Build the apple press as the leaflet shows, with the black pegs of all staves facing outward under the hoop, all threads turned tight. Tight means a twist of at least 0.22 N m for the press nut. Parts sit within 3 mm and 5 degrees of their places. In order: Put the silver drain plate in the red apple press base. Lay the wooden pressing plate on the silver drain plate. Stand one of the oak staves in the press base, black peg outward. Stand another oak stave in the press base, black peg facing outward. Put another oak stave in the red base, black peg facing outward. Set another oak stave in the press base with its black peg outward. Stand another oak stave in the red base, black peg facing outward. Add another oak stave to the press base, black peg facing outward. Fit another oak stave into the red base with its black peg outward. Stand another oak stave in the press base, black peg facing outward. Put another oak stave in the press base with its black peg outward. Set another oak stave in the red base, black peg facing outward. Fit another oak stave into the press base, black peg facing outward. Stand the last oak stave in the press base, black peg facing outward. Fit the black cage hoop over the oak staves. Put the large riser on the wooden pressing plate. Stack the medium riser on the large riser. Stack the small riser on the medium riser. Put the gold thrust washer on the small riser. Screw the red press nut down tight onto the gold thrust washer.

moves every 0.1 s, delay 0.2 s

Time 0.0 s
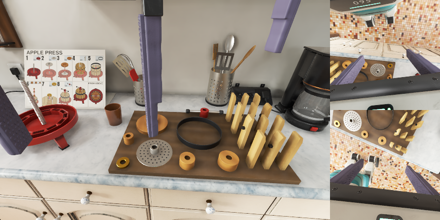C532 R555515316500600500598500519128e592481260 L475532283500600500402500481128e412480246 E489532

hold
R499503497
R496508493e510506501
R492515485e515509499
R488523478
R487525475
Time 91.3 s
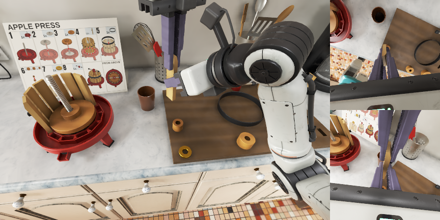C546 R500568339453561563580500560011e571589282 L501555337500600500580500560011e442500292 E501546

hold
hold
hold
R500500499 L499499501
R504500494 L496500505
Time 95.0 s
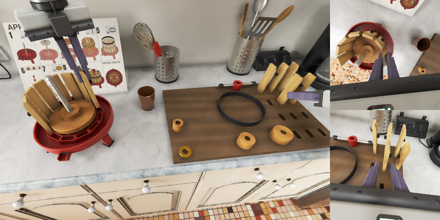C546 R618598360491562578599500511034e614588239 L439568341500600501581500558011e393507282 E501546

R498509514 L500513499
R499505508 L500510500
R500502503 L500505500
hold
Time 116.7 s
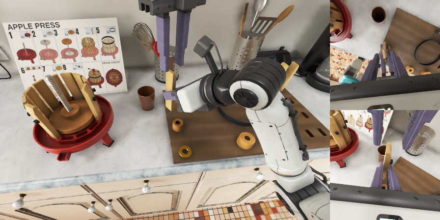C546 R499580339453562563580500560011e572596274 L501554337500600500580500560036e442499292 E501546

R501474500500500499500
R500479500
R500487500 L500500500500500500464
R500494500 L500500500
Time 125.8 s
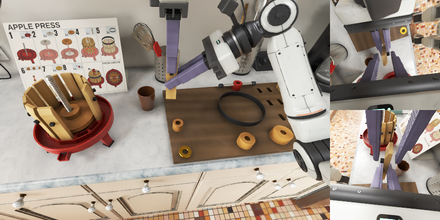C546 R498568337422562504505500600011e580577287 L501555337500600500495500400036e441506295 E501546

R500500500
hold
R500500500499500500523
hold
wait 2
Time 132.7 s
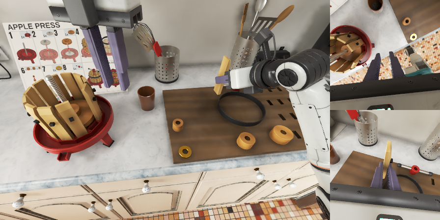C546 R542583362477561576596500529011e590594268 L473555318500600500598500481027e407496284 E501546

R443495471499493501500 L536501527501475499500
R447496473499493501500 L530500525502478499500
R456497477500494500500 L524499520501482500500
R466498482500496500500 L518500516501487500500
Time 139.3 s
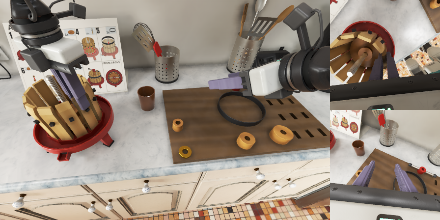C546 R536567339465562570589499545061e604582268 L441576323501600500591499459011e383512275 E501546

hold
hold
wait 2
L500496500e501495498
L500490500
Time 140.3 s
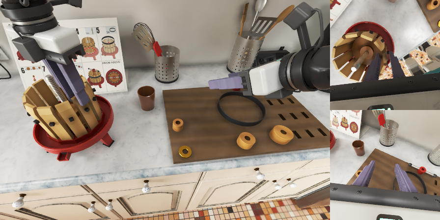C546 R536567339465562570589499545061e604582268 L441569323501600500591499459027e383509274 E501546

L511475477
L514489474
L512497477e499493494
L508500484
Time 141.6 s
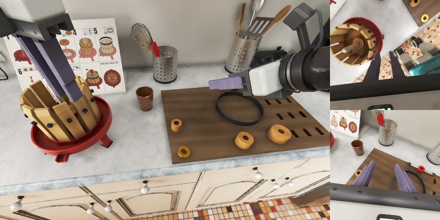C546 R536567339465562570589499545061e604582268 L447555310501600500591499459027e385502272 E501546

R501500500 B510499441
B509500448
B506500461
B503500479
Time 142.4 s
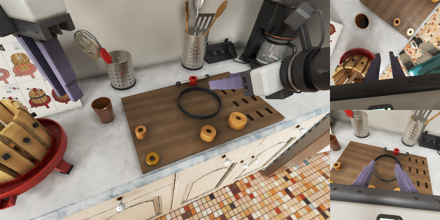C546 R536568339465562570589499545061e604582268 L448555310500600500591500459027e384502270 E501546

hold
hold
R500501500500499500540 L501501501500500500540
R501504503498496499540 L506504506501503499540
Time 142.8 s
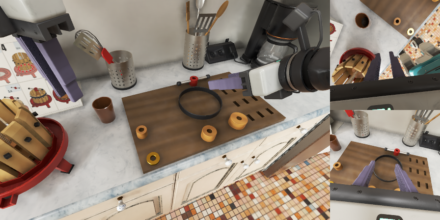C546 R536568339465562570589499545061e604582268 L448555310501600500591500459027e385502270 E501546

R503508507495491497540 L514510512503507498540
R506516513491483494540 L526519523506513497540
R510522518488475490540 L537527533508518496540
R513526522487470487528 L545532539509521494540
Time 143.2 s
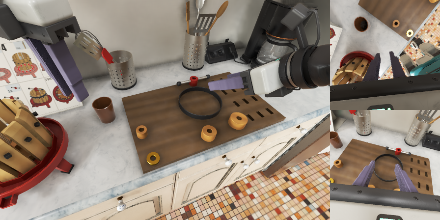C546 R536569340463564567587499549061e604581268 L449556311502600501590499456028e386502273 E501546

R515528524487467485500 L548534542509523492535
R516529524489466483500 L549534542509523490500e522520526
R517528524491467482500e477465534 L550533542509523490500
R519527524494469481500e474463532 L551533541508523489500
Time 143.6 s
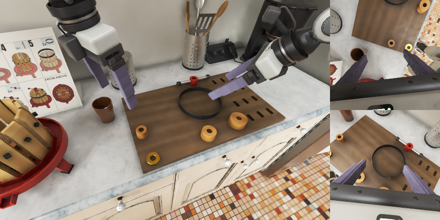C546 R542580350454583532556499583114e602571277 L468570328512599512571500430114e395508284 E501546

R519524524497471482500e470467528 L550534540507523489500
R517520521499476484500 L548532538506523489500
R514516517500481487500 L546530535505521489500
R510511512501487491500 L539525530504518490500
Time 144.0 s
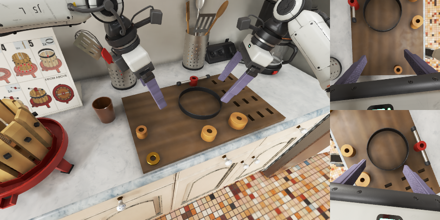C546 R549591360468595503511501599114e591556291 L490584345531594514543499410114e406520295 E501546

R506506507502492494500 L530520524503514492500
R503503503 L520513516502509494500
L513508510501505496500
L506504505
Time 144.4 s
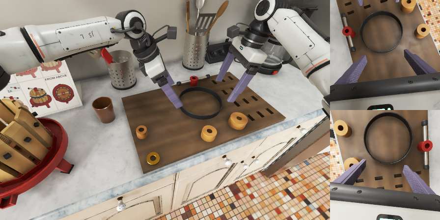C546 R554596365482598498490501599114e583550296 L507596358547588507516499401114e421535301 E501546

hold
L499500500501500500500
hold
hold
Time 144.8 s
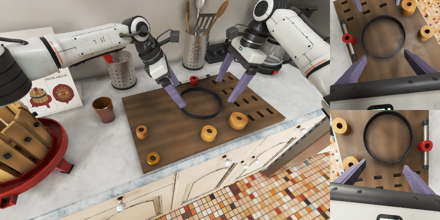C546 R554597365482598498489500599114e583550296 L511598360550586505511500401114e425538302 E501546

R500506501 L501505500
R501514501 L501512500
R500522500 L501522500
R498527500 L502526501
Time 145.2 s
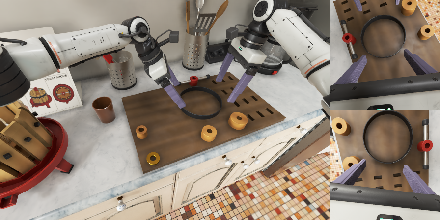C546 R554597366482598498489500599114e583551296 L511599361550586506511500401114e425538302 E501546

R496523500 L505522501
R493515499 L507514501
R491507499 L509507500
R491502499 L509502500
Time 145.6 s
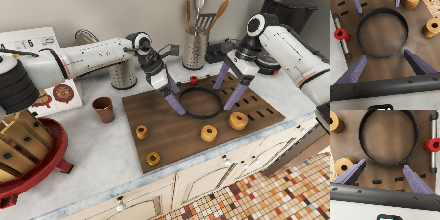C546 R553608365483598498489500599114e582556295 L512608361550586506511500401114e427543302 E501546

R491500499 L509500501
R489500500 L511500501
R488500500 L511500500
L511500500
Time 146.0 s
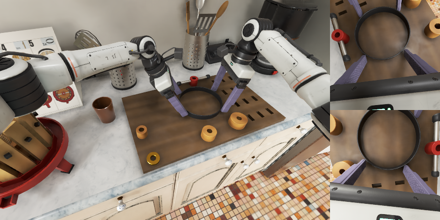C546 R551609365484599498490500599115e582557295 L514610361549587505511500401115e430544303 E501546

hold
hold
R486493496 L509492496
R483484491 L506484492
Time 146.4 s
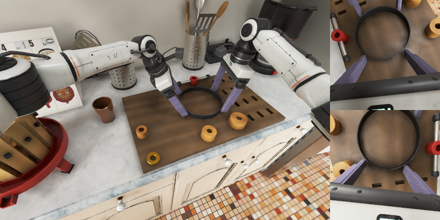C546 R551609365485599499490500599115e581557296 L514610361548587505511500401115e431544303 E501546

R479471484500500504500 L502470486501501497500
R476462478500501504500e511490499 L498461480
R474460474e515483498 L496459476500502497500
R473463472499501504500e517477497 L495461474500502497500
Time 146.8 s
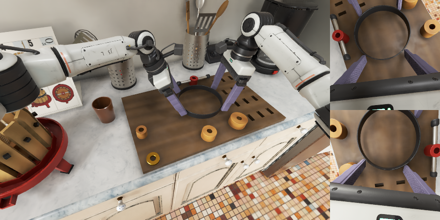C546 R549603362486599499491500600115e583557294 L511605358547588505510500401115e425540302 E501546

R471466469500501504500e516476497 L493464471500502496500
R469468465500502504500e516476495 L492465468500503496500
R467467461500502504500e514472495 L489465465499504497500
R465467459499502505500e511471495 L488465462499504497500e486492495
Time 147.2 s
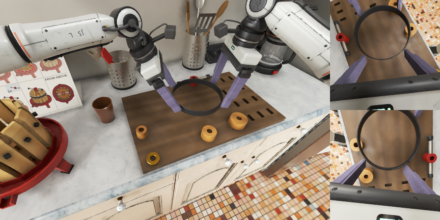C546 R542589350486599499494500600115e591548293 L505590348547588505508501400116e413532299 E501546

R464466458499502505500e507471496 L486465461499504496500e471485483
R464466457500503505500e504474496 L486465460500504495500
R464466457500503505500e500472497 L486464460500504496500
R464467457500503505500e495474499 L486466460499505497500
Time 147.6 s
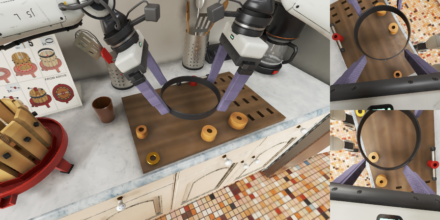C546 R534577336487599500498500600115e596535291 L496578335546589502504500400116e399525293 E501546

R464466458500503505500e491477501 L486466461499505497500
R465467459500502505500e488480502 L487467461499504496500
R468470463500502505500e489478500 L490470465499504496500
R471475469500502505500e492474496 L493475470498504497500
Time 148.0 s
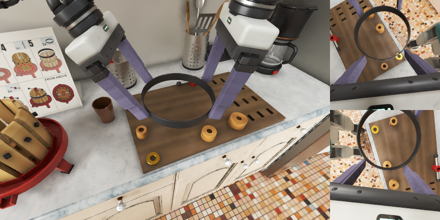C546 R522562316487599501504500600115e595524290 L484563317547588500498501400116e387519283 E501546

R477482479e494479496 L498483479498503497500
R482488487 L503489486499502496500
R486494494 L507494492
hold
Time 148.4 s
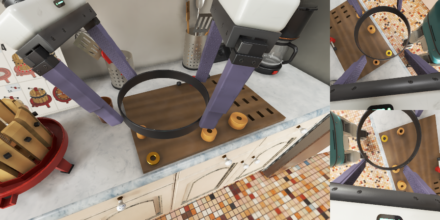C546 R514552303487599501508500600115e591513289 L477553306547588498494501400116e381517276 E501546

hold
R489497500501499505500
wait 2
B499500504
B499500511
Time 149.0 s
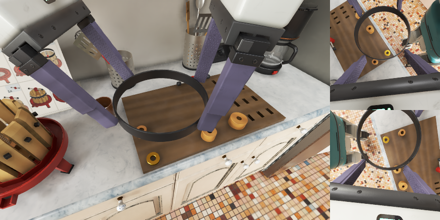C546 R513551302487599501508500600115e590512289 L476552304547588497494501400116e380517275 E501546

B498500519
B497500527
R488498500 L509498497 B495500534
L509498497 B494500541
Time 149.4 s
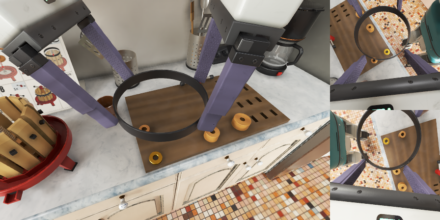C546 R513551302487599501508501600115e590512289 L476552304547588497494500400116e380517275 E501546

B494500547
B493499553
B492499559
R489497500 L510498497 B492500565
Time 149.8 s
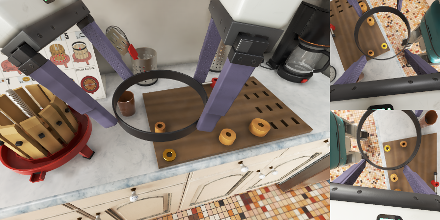C546 R513551302487599501508501600115e590512289 L476552304547588497494500400116e380517275 E501546

B492500570
B491499574
B490499576
R489497499 B489499579
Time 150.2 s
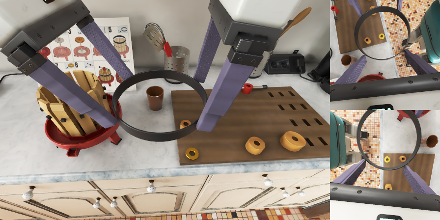C546 R513551302487599500508501600115e590512289 L476552304547588497494500400116e380517275 E501546

B489499581
B490499583
B490499583
B490499582
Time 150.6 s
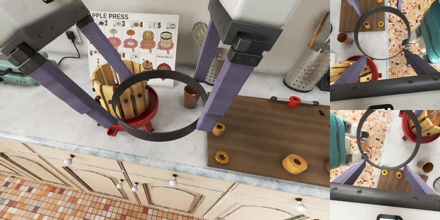C546 R513551302487599500508501600115e590512289 L476552304547588497494500400116e380517275 E501546

L510498497 B489500581
B490500580
B490499577
B491499574
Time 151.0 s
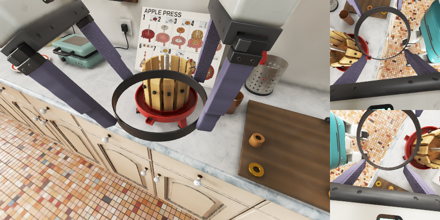C546 R513551302487599500508501600115e590512289 L475551304547588497494500400116e380517275 E501546

B491499570
B491500565
B492500560
R490498500 B493500555
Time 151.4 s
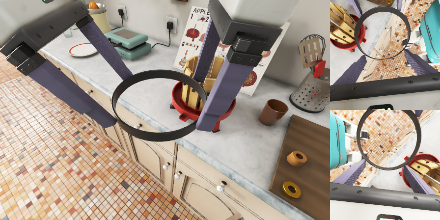C546 R513551302487599500508501600115e590512289 L475551304547588497494500400116e380517275 E501546

B494499549
L512499498 B495500542
B496500535
B496500528
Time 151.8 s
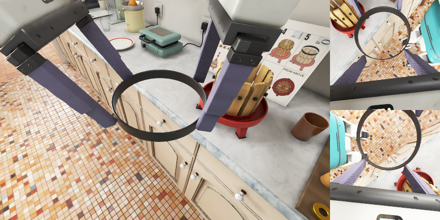C546 R513551302487599501508501600115e590512289 L476551304548588497494500400116e380517275 E501546

B497500520
R490497500 B498500512
R490497500 B501500505
B509500501
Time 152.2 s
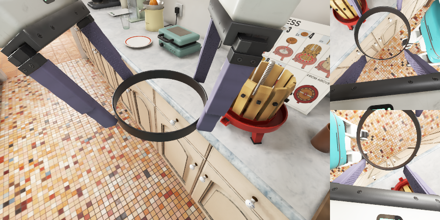C546 R513551302487599501508500600115e590512289 L476552304547588497494501400116e380517275 E501546

B523500500
B537500500
B549500500
B555500501
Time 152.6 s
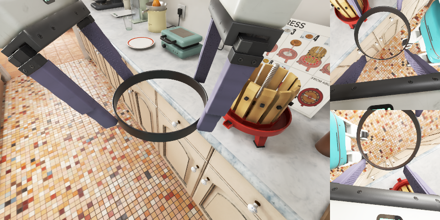C546 R513551302487599501508500600115e590512291 L476551304547588498494501400116e380517277 E501546

B554500501
B548500501
B538500500
B523500500
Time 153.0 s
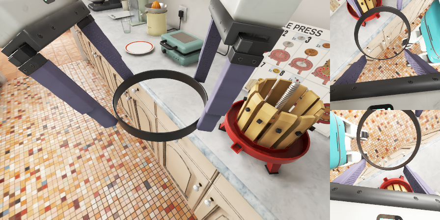C546 R513551302487599501508500600115e590512291 L476552304547588497494501400116e380517278 E501546

B508500499
B499500492
B498500480
L512498498 B499500468
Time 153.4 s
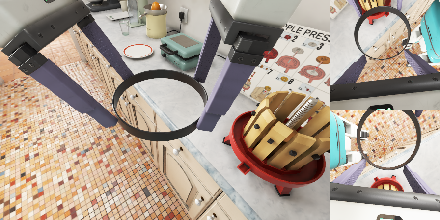C547 R513551301487599500508501600115e590512288 L476552304547588497494500400116e380517274 E501547

R491498502 B500500457
B500500446
R490497499 B501500437
B501500431
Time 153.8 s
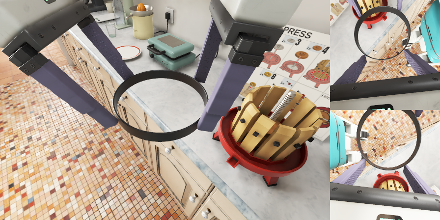C546 R513551302487599501509501600115e592512287 L476552304547588497494500400116e382517277 E501546

B500500427
B500500424
L511498497 B500500424
B500500425
